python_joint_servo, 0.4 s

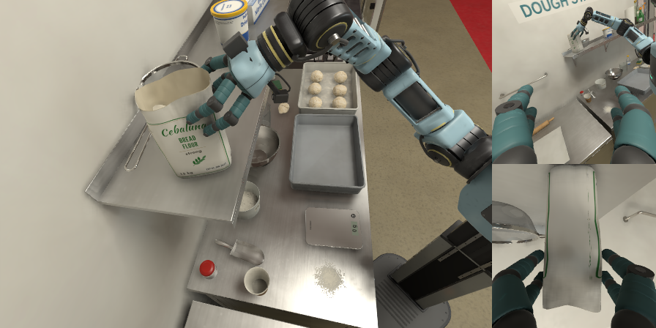R joints -25 130 60 65 -98 75 122, 579 -478 782, 80 -37 -48, 43 90 0, 80, tips 18 -49 131, 19 47 132, -19 47 132, -19 -49 132. L joints 22 65 40 99 -41 93 -139, 357 355 673, 37 -92 -12, -88 -30 -36, 112, tips 19 66 131, 19 -66 131, -19 -66 131, -19 66 131. Torso joints 935. Camera 668 -130 1050, -23 -57 -79, -83 54 -14
right.servo_j([-0.436, 2.277, 1.053, 1.139, -1.703, 1.307, 2.123])
right.gripper.move(0.080)
right.move_thumb(0.018, -0.049, 0.131)
right.move_index(0.019, 0.047, 0.132)
right.move_middle(-0.019, 0.047, 0.132)
right.move_ring(-0.019, -0.049, 0.132)
left.servo_j([0.388, 1.137, 0.700, 1.722, -0.719, 1.627, -2.435])
left.gripper.move(0.112)
left.move_thumb(0.019, 0.066, 0.131)
left.move_index(0.019, -0.066, 0.131)
left.move_middle(-0.019, -0.066, 0.131)
left.move_ring(-0.019, 0.066, 0.131)
torso.move(0.935)

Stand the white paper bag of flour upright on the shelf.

right.servo_j([-0.247, 2.158, 1.035, 1.439, -1.722, 1.468, 2.243])
right.gripper.move(0.101)
right.move_thumb(0.018, -0.059, 0.131)
right.move_index(0.019, 0.059, 0.131)
right.move_middle(-0.019, 0.058, 0.131)
right.move_ring(-0.019, -0.058, 0.131)
left.servo_j([0.389, 1.139, 0.697, 1.721, -0.719, 1.626, -2.436])
